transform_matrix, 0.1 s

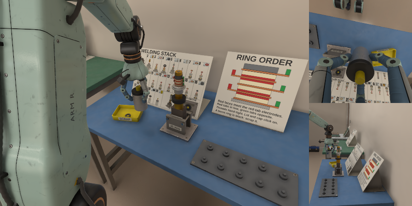R 387 174 198, 1 -1 -100, 34 94 0, 47, tips 0 -32 146, 27 16 146, -27 16 146. Base. Camera -42 -220 559, 66 50 -57, 55 -83 -8
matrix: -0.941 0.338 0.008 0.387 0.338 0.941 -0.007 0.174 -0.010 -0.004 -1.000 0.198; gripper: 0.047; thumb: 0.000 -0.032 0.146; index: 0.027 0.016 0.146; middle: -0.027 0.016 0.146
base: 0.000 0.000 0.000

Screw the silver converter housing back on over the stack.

matrix: -1.000 0.013 -0.002 0.392 0.013 1.000 -0.004 0.169 0.002 -0.004 -1.000 0.252; gripper: 0.032; thumb: 0.000 -0.008 0.136; index: -0.001 -0.001 0.131; middle: 0.002 -0.001 0.131
